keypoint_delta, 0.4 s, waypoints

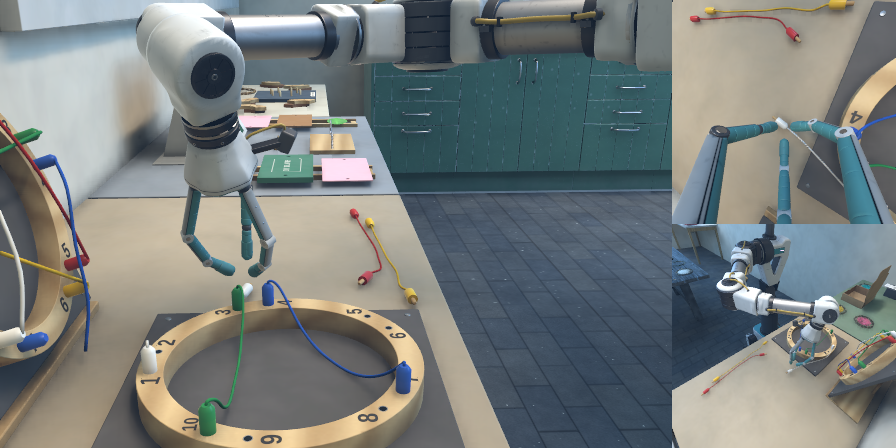R -123 325 798, 6 91 40, -16 41 -90, 23, tips 0 -18 200, 15 9 199, -15 9 200. Base. Camera 1145, 0 32 95, 100 0 0

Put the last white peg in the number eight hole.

R491545517510496506506501499t500501501i500500500m500500500 B500500500
